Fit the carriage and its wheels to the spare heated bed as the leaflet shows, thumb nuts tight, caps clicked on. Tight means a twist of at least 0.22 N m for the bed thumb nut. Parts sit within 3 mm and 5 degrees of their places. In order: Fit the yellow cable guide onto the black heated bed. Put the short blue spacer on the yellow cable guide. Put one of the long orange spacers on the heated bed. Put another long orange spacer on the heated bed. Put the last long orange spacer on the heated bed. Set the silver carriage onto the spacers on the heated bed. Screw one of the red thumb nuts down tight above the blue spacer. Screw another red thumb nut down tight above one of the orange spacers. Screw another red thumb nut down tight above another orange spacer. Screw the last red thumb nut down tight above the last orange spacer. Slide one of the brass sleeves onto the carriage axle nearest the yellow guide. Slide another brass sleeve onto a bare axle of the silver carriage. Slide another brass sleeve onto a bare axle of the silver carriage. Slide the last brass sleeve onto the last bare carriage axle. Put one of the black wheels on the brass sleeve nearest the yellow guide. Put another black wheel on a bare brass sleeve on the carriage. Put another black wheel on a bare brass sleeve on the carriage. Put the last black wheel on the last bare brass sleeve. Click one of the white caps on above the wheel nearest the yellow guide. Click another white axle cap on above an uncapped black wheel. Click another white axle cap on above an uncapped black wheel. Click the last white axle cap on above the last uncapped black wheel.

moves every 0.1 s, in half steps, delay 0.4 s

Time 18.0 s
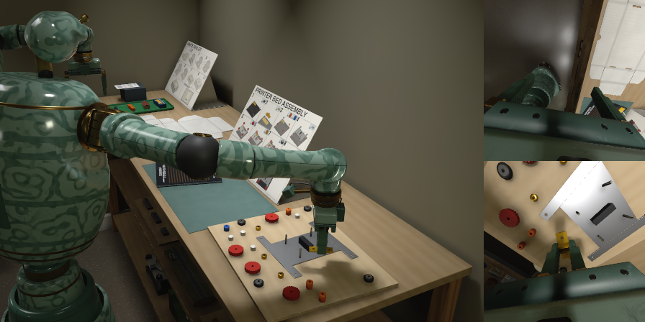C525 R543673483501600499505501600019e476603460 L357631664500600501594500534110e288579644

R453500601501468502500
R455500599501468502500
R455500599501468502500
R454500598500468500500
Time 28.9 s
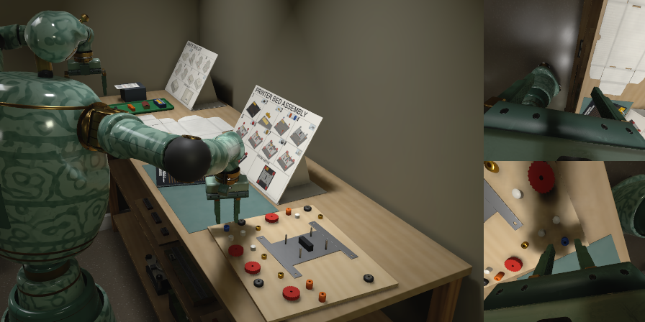C525 R489680522500600500401500485038e471603456 L357631664500600501594499533110e288579644

R499516498
R499512498
R500506500
hold
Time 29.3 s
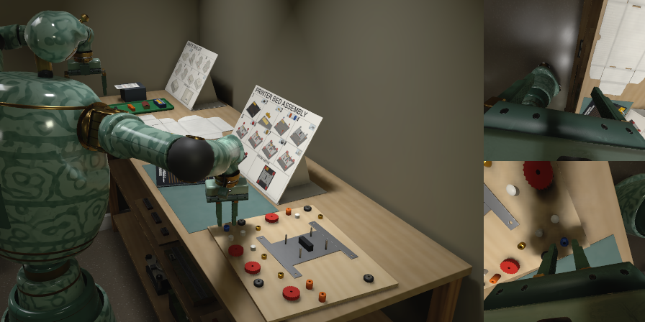C525 R488684523500600500401500485028e473603457 L357631664500600501594499533110e288579644

hold
R500498500500500500472
hold
hold
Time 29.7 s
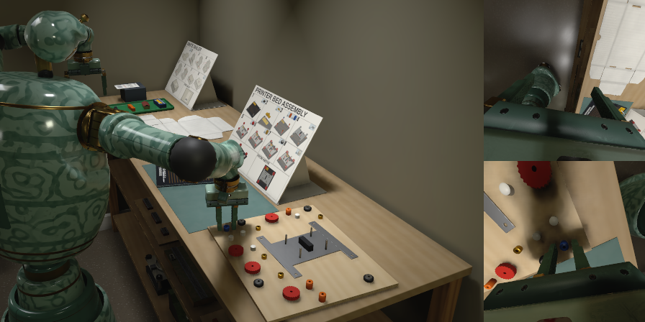C525 R488686523500600500401500485028e473604458 L357631664500600501594499533110e288579644

hold
hold
hold
hold
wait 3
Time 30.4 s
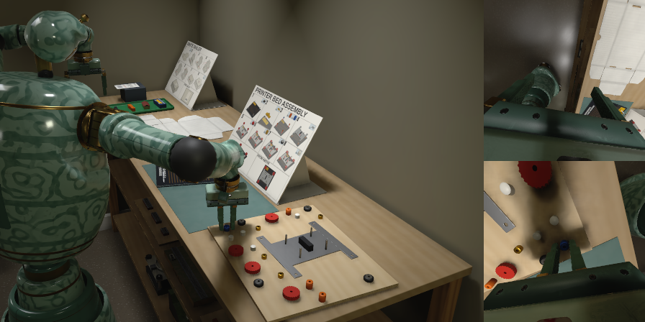C525 R488686523500600500401500485014e474604458 L357631664500600501594499533110e288579644

R500474500
R499446506
R506434529
R515438555
R522462583
R522486602
